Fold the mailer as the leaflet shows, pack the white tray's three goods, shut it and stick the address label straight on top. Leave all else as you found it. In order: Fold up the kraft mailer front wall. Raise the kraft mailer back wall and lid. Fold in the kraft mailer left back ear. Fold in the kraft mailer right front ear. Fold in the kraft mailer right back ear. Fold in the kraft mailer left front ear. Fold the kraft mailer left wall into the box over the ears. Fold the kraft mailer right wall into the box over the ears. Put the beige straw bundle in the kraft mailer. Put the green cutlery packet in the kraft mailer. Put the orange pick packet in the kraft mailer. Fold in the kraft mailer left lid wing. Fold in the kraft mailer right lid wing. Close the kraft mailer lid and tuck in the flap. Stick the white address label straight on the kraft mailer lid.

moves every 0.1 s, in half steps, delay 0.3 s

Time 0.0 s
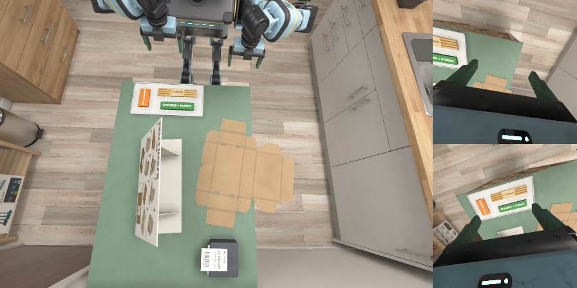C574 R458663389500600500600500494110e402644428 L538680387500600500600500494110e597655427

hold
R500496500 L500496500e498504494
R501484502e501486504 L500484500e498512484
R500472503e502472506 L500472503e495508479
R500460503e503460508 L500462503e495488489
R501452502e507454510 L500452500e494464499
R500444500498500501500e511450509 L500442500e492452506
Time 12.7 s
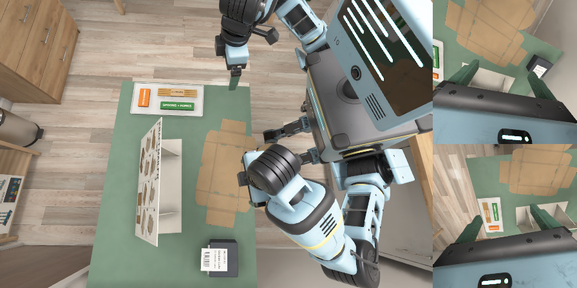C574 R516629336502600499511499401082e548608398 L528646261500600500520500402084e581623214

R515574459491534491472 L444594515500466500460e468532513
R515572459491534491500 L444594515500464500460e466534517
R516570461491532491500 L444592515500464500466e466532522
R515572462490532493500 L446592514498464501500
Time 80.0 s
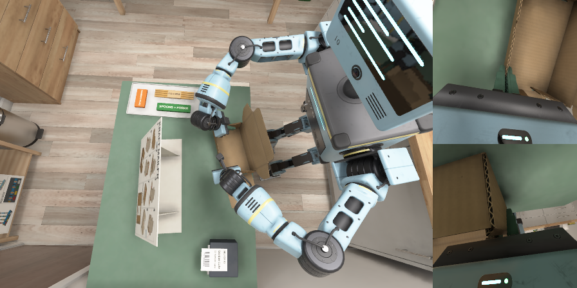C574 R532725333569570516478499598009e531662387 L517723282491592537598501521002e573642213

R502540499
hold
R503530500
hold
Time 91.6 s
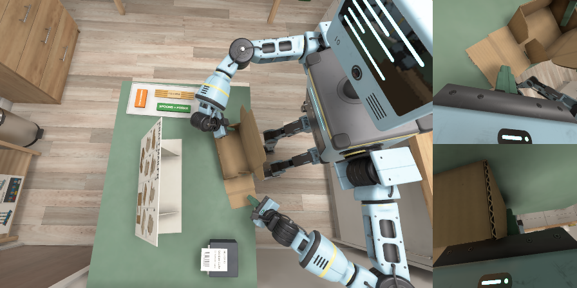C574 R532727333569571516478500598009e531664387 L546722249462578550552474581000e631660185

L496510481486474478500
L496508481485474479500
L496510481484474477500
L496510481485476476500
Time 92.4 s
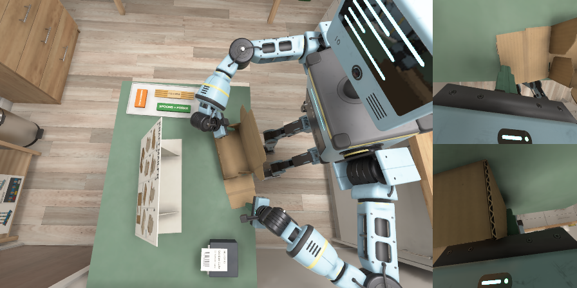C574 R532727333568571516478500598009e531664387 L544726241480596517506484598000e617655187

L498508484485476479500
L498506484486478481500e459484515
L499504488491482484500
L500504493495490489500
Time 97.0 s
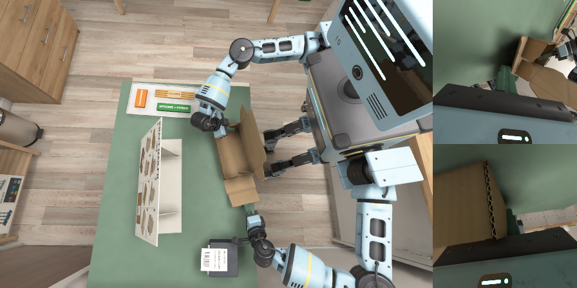C574 R532727333569571516478500598009e532663387 L541720246490564576486423563000e616660187

hold
L499500498
hold
L498498504497502500500
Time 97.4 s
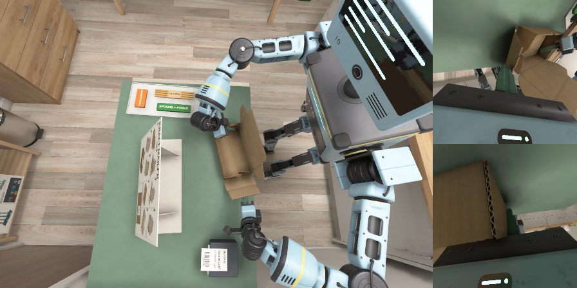C574 R532727333569571515478500598010e531664387 L540711251506572569483433572000e608656189

L498488524490508490500
L497480544480512480538
R510514503 L497480551475514476500
L498486548476514473500e420466543
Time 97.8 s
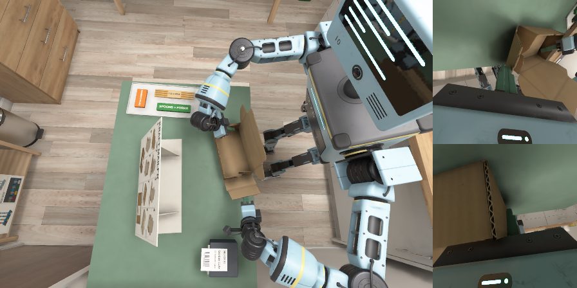C574 R532727333569571515478500598010e531664387 L540711251508574567483434574000e605655190

L498492546475512471500
L499498543476512473500
L500506544479512471500
L501516546482510468500
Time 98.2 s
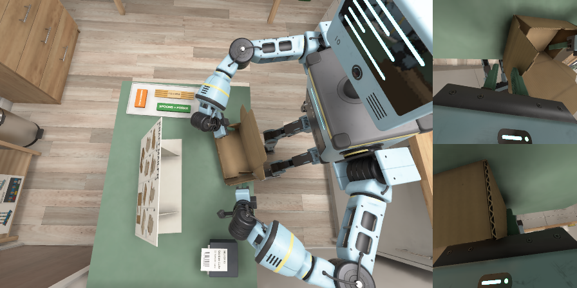C574 R532727333568571516478500597010e531664387 L540707262529581551480452586038e588648199

L504524544489510468500
L508534539495510466500
L513546525489508468500
L515556511477504475500
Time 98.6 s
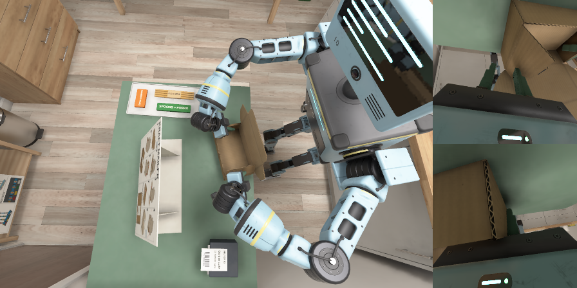C574 R532727333568571516477499597010e531664387 L540709273553577535479471594038e573648212

L519564499468502483500
L517566490467502489500e477512536
L513548491478500494500
L504518495490500500470
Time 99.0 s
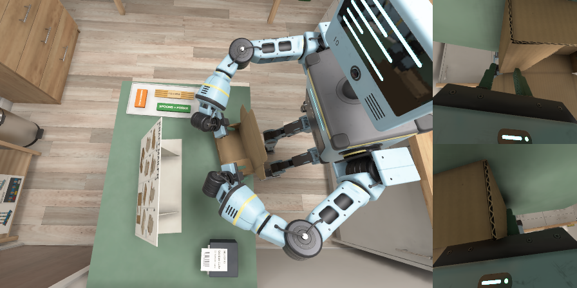C574 R532727333568571516477500597010e531664387 L543719277568569523478490597038e564653223

hold
L500500497
L501498492499500498500
L499500496
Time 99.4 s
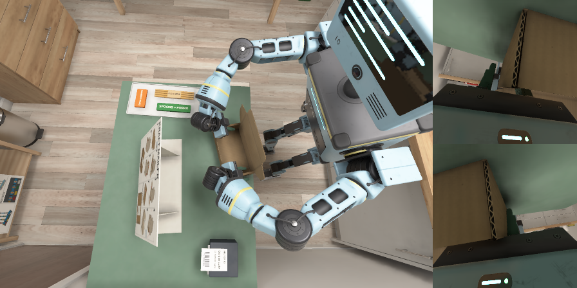C574 R532727332569571516478500597010e532664387 L544724277570570516478499598025e562654226

L497500502
hold
hold
L497512502
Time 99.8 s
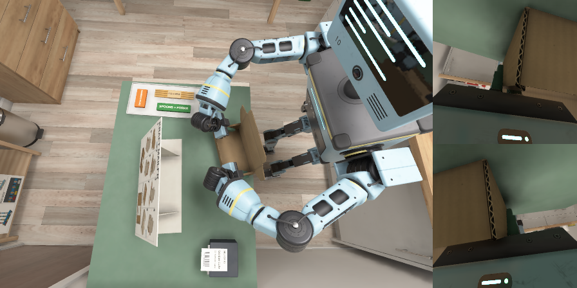C574 R532727332569571516477500597010e531664387 L545724275570569516478500598009e562654225

L497526502
L497534502
L498538501500502500503
L500534503
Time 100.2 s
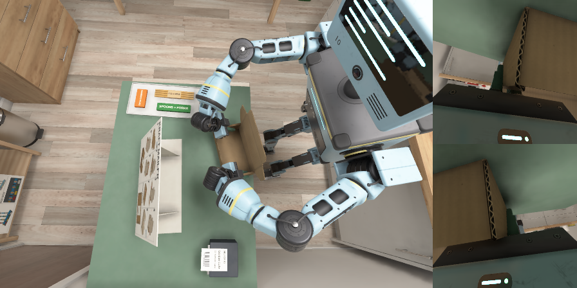C574 R532727332569571516477500597010e532664387 L545725275570569516478500598010e562655226

L501530502
hold
hold
L504524502502502486497
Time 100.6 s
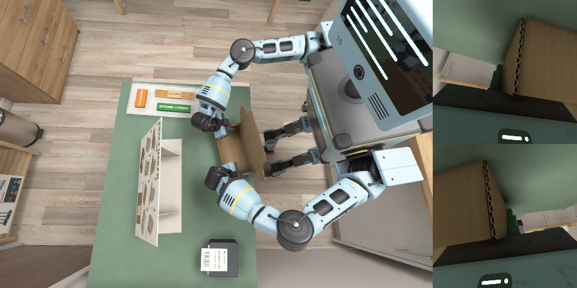C574 R532727332569571516477500597010e532664386 L544727275566573515478500597013e562654225

hold
hold
hold
L504526502
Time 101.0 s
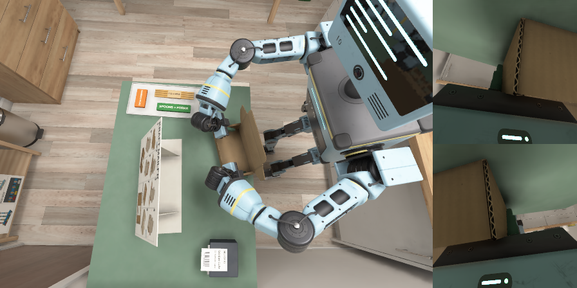C574 R532727332569571516477500597009e532664386 L544727275565574515478500597010e562654225

L504530502
L504534502
L505538504
hold
L507536503
hold
L507532503503502480503
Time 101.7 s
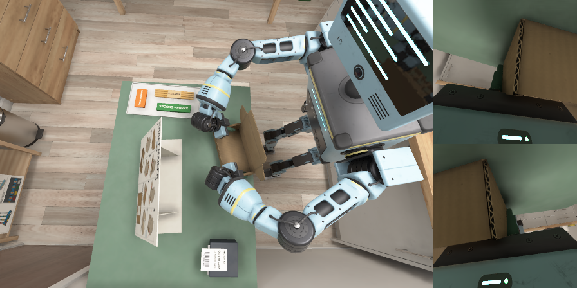C574 R532727332569571516477500597010e532664386 L544728275564575515478500598010e563654225

L507518503
L507506503503502480495
L507504503503502480500
L505506504
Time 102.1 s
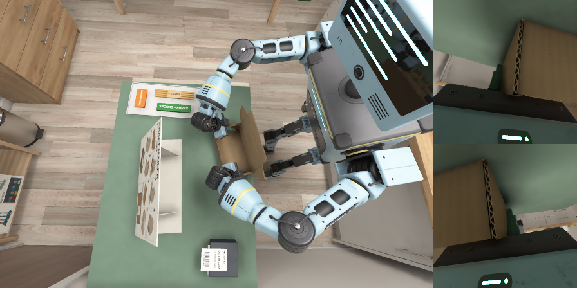C574 R532727332569571516477500597010e532664386 L544727275564575515478499597013e563654224

hold
L505508504502500486497
hold
hold
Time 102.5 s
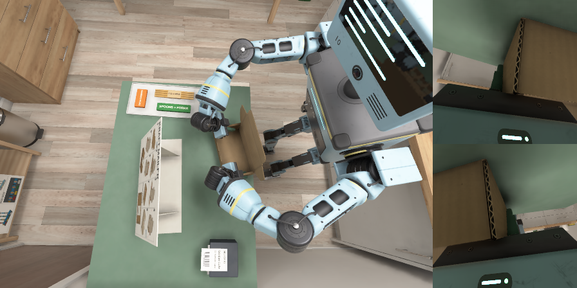C574 R532727332569570516477500597010e532664386 L544727275566573515478500598009e562654225

R506510505 L505504504
R506506505 L505500504
R506506505 L505500504
hold
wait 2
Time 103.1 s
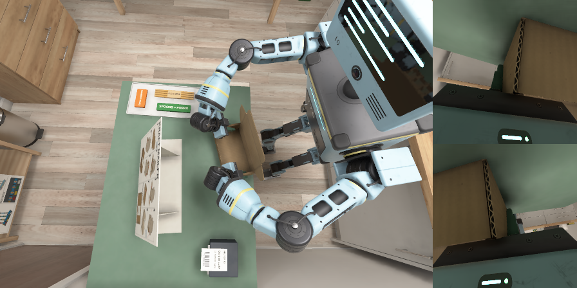C574 R532726333570569516477500597010e532664386 L544726275568572515478500598009e562654225

B501500501
B508498511
L503504500 B520496526
L496504498503500493500 B528495537
B527495535
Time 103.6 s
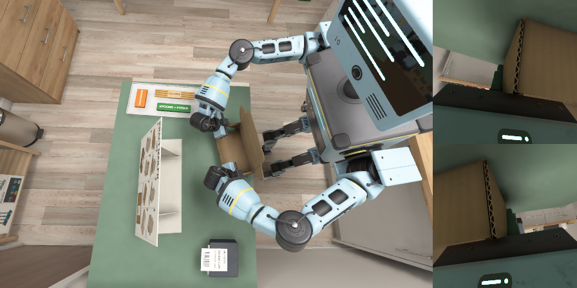C574 R532726333571569517477500597010e530664385 L544726275568572515478500597009e562655225

B516497521
L506506498
hold
hold
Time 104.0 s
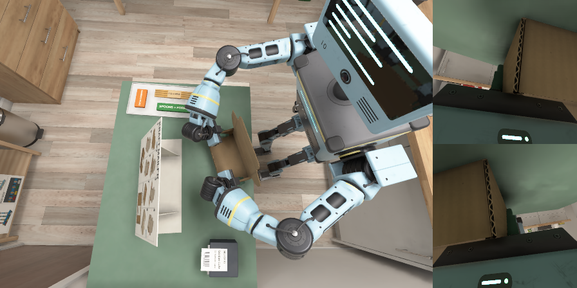C574 R521726322569569524468499595010e515664375 L538726266566571522469500595009e562654218

hold
R504510502
hold
hold
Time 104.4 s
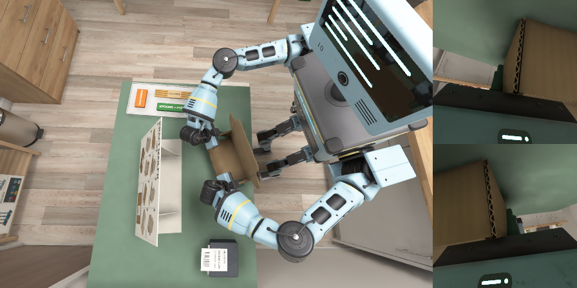C574 R522726322568569524468500595009e515664375 L539726266566572522468500595009e562655218

R499500498500500500515 L499500498500500500515
hold
L500500500
R501502502
R494488499500500497512 L494488499500500497512
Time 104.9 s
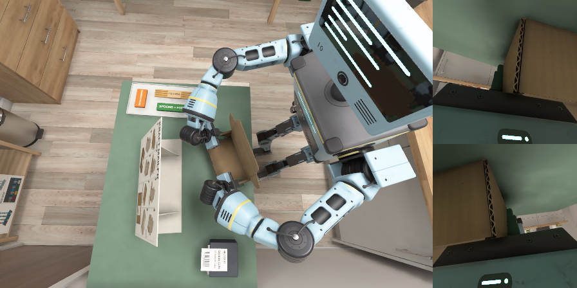C574 R521726322567570524468500595024e515663375 L539726266565573522468500595023e563654217

R478450494 L478450494
R463422492500500503526 L466422487501502502508
R456430504499502506500 L474426484503504508500
R454454518498504511500 L487444482508508514500
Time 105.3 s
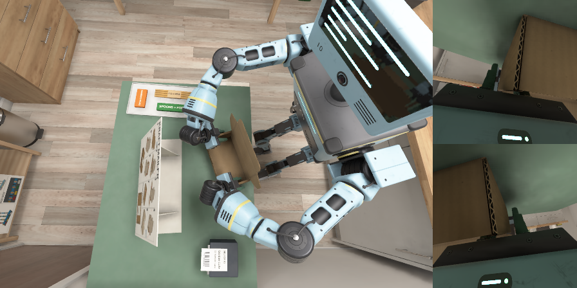C574 R520723322569569524468500595036e515662374 L538723266566572522468500595036e562652218

R452476532496506522500 L496460481512514521500
R449490542496508532500 L499468481514518527500
R447500550496510535500 L500474480515518528500
R448506555496508535500 L502476479515518528500
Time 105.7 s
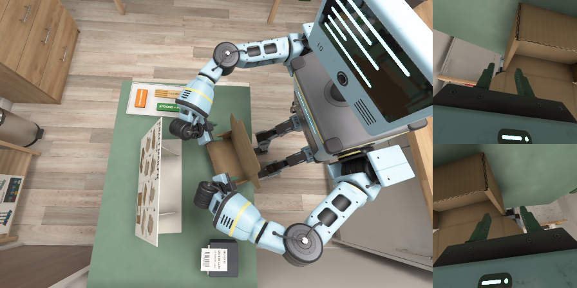C574 R510710323564574521470499595063e515653378 L533709262561576522473494596044e566645215

R449508556496508535500 L504478478513518528500
R449508556496510535500 L503478480513518528500e542486465
R448506557496510535500 L503476480515518528500e547484469
R448506557495508533500 L503476480515518528500e544494468
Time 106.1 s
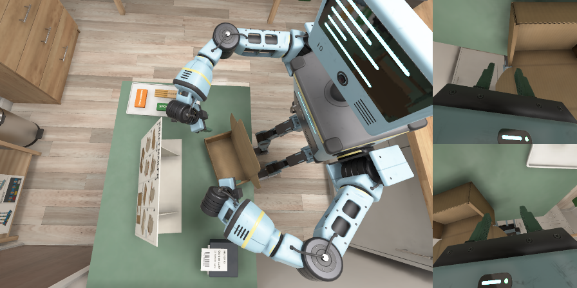C574 R498710336541590514478495597063e514647393 L534702257545586524492478597044e575642207

R448506557495510533500 L504478478514518527500e550500467
R449504556496510535500e517482562 L503476480514518527500
R448504557497508534500e519482558 L503474483515518528500
R446500556496508535500 L502474486515518528500
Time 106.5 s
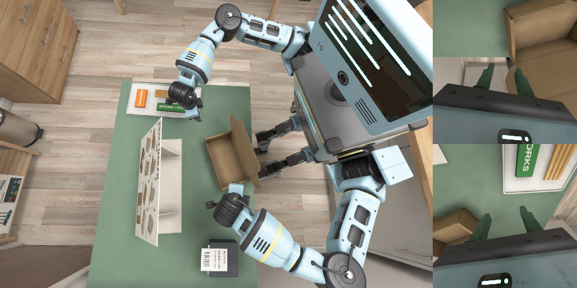C574 R487712347520598509486494599063e517643409 L534697253531591527509468594044e585640199

R449506559496510535500 L507480490514518527500
R448504557496510535500 L509480499514518529500
R448502557496510535500 L511480505514518529500
R448500557495508533500 L511482509514518527500
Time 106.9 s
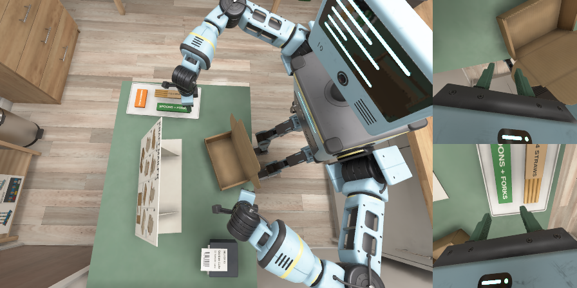C574 R474712361490599504496495600063e522640421 L536691249514592536532462587044e596641194

R449500559496508535500 L514482512514518527500
R456500552497508530500e521504536 L515482514514518527500
R475500528497504517500 L515482514515518528500
R493500507499502506500 L515482514515518528500
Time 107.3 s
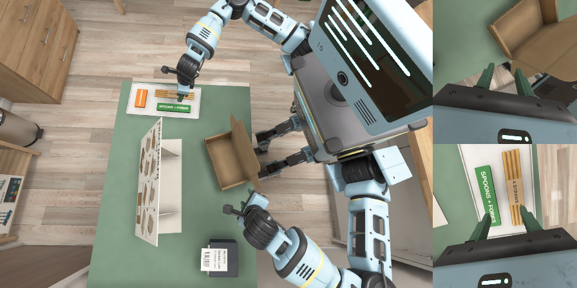C574 R464713372468595502502498600063e527642433 L538688251500590543550463578044e606644189

L514482512515518528500
L512482513515518528500
L513480515515518528500
L516480516514518527500
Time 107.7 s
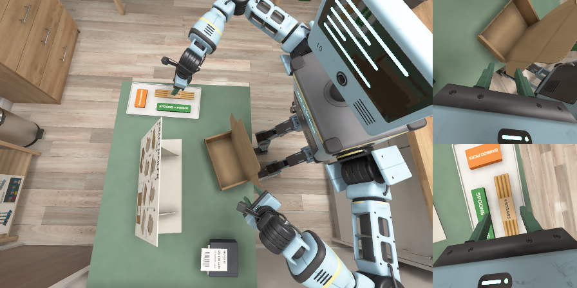C574 R459713378458591502506501600063e528642435 L541683254488584553568468566044e615648187

R500500500 L517480513514518527500
L517480513515518528500
L515480514515518528500
L516480516515518528500
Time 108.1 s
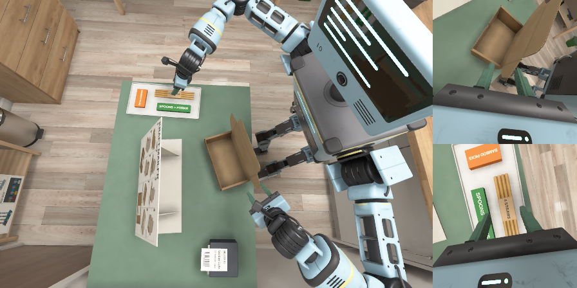C574 R460713378458591502506501600063e528642435 L544679257479574564582478552044e624651185

L518480514515518528500
L515482511513516525500
L509490506
L502496503502502503500
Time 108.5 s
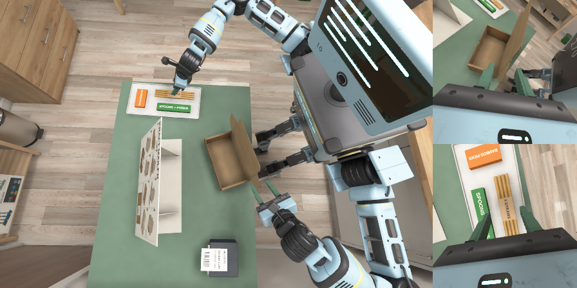C574 R459713378458591502506500600063e528642435 L548675260474561575592492538044e631654185

hold
hold
hold
hold
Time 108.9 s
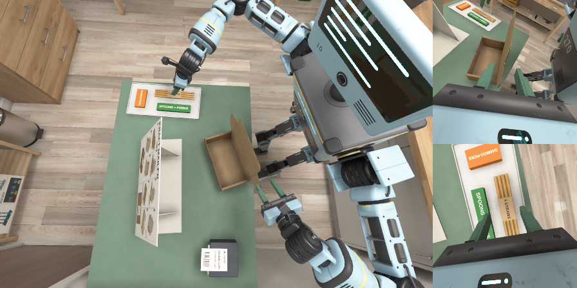C574 R459713378458591502506500600063e528642435 L549673262473555579594499533044e633655185

L502502499
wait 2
R498512501
R495528504
R494540505 L500500500
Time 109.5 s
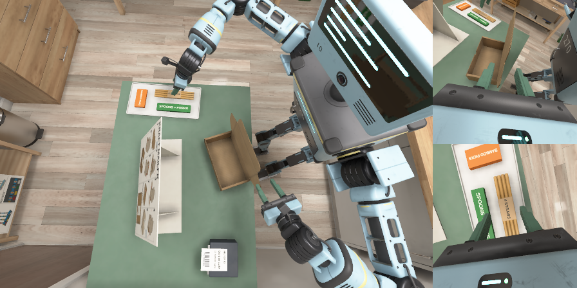C574 R459713378458591502506500600063e528642435 L550673261473555579594499533044e633655185

R492546503501500502497
R494550502
R496548501500502500497
R497538502
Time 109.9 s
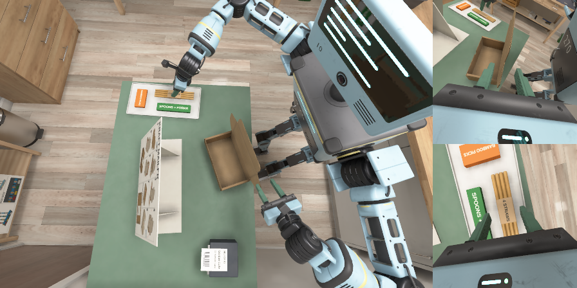C574 R458721378458591503506500600060e527646434 L550673261473555579594498533044e633655185

R498528501500500500497e494508492
R500514500e496502495
R500504500500500500497e498500497
hold
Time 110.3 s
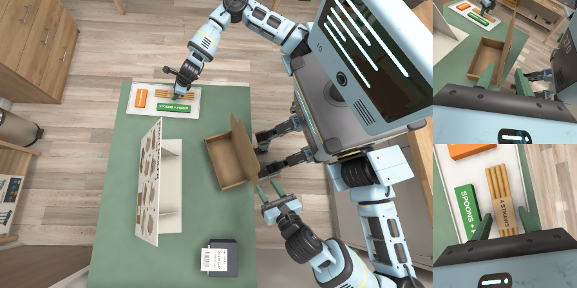C574 R457729379458591503507500600054e525649432 L550673261473555579594499533044e633655185

R500498500500500500497
hold
R500500500500500500497 L500500500
hold
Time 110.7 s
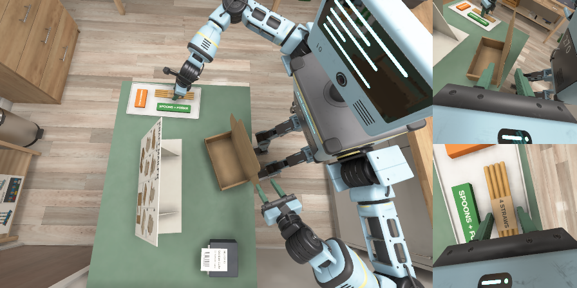C574 R457730379458591503507500600048e525649432 L550673261473555579594499533044e633655185

R500500500500500500497
hold
R502498499500498500500
R506486501500490500500
R511472502500482500500
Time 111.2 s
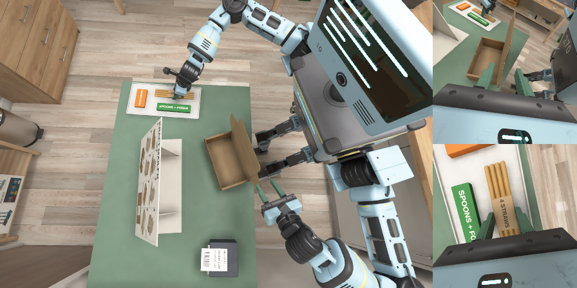C574 R458730379458591503507500600044e525649432 L550673261473555579594499533044e633655185

R520458503500472500500
R524452502500466500500
R528452495500464500500
R529460482500464500500
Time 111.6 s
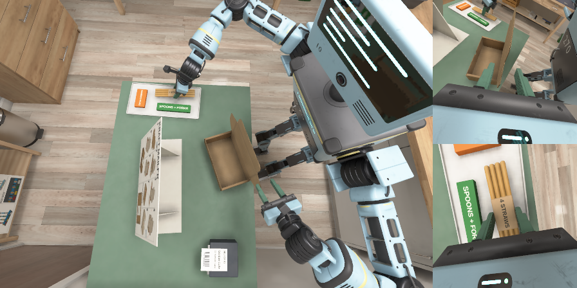C574 R460724379458591497493500600044e528647437 L550673261473555579594498533044e633655185

R529468465500464500500e509482506
R530474449500464500500
R533482437500464500500
R533490429502464499500
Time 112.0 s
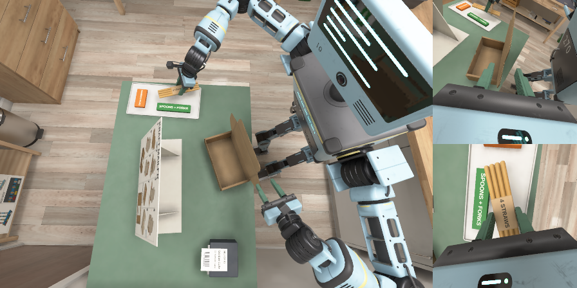C574 R466715375460590486466500594044e533644442 L550673261473555579594499533044e633655185

R534490424502464499500
R535488425500466500500
R535488425499464498500e482486468
R535488425499464498500
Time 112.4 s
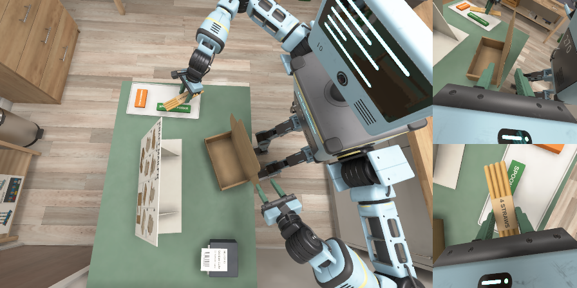C574 R474712360465591476441499581044e530642438 L550673261473555579594498533044e633655185

R533488427500464500500
R536490427500464500500
R536490427500464500500
R537492429500464500500e481492457
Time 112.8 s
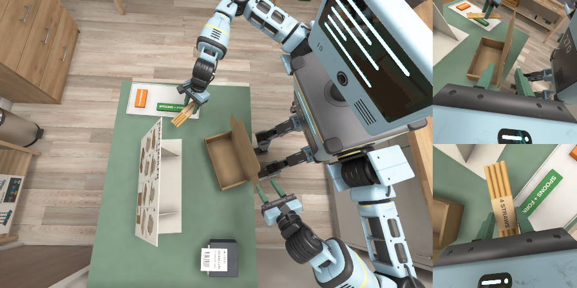C574 R482709344474591467421499562044e526640430 L550673261473555579594499533044e633655185

R540494429497464500500
R542496428499464498500
R543500430500464500500
R544502431500466500500
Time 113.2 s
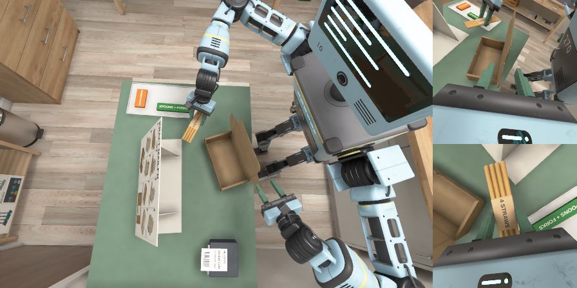C574 R490707328484591461407500538044e522639421 L550673261473555579594498533044e633655185

R547504432500464500500
R548504433500464500500e486506446
R548504433498464501500e488504442
R548504433500464500500
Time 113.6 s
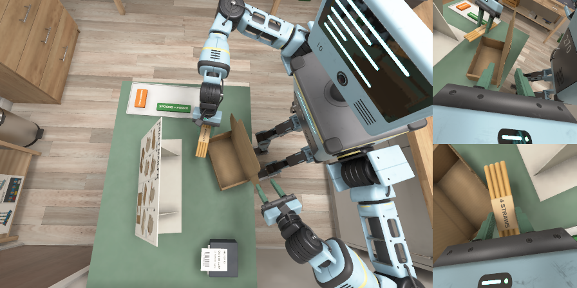C574 R501708312495591459401500511044e517641409 L550673261473555579594499533044e633655185

R548506433500464500500
R545502436499466498500
R537504449499472498500
R526502464500480500500
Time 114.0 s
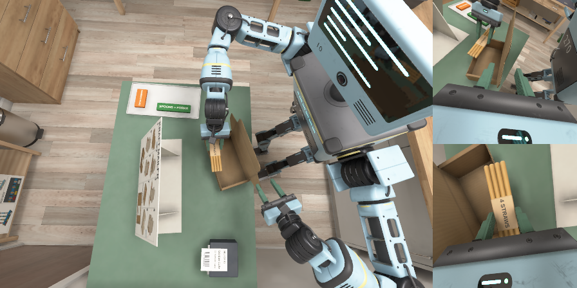C574 R511709298507591459401499483044e515643396 L550673261473555579594499533044e633655185

R513500481
hold
R500500500498500501500
hold
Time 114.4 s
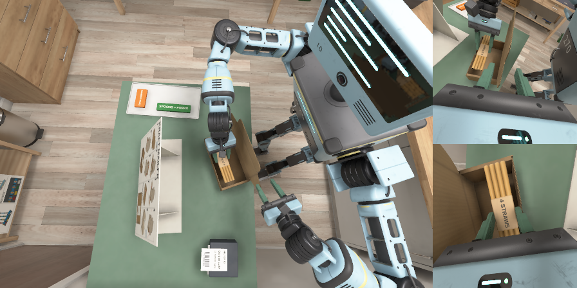C574 R518709289513591460405500468044e515646387 L550673261473555579594499533044e633655185

R498500501500500500500
R498500501
R500502500
R501516502
